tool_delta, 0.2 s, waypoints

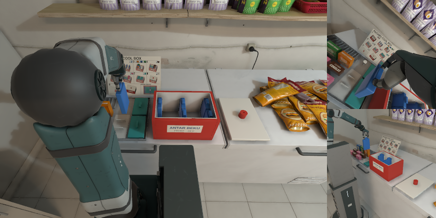R -213 484 588, -11 99 0, 0 0 100, 21, tips 14 22 124, 14 71 126, 6 45 62. Base. Head -90 48. Camera 865, 0 74 67, 100 0 0

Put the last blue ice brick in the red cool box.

R500500499500500500485t502524493i504475493m500500500 B367500500
